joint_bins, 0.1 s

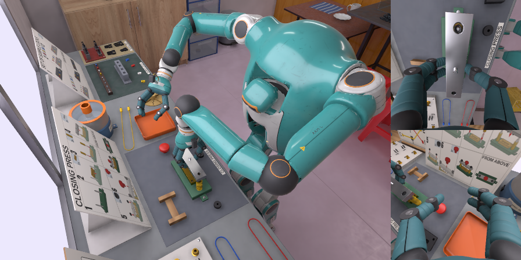R joints 26 79 -27 129 52 -36 119, 471 -223 160, 67 47 -57, 57 -82 0, 44, tips 0 -31 145, 12 30 147, -12 30 146. L joints 80 29 -63 96 -105 98 -101, 424 4 103, 0 1 -100, -100 1 0, 30, tips 0 23 145, 12 -24 146, -12 -24 146. Torso joints 480. Base. Camera 672 495 809, -34 -61 -71, -87 49 -1

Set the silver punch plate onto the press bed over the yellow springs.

128 128 128 128 128 128 128 89 128 128 128 128 128 128 128 128 128 127 128 127 127 127 127 128 31 128 128 128 128 128 128 128 128 128 128 128 128 128
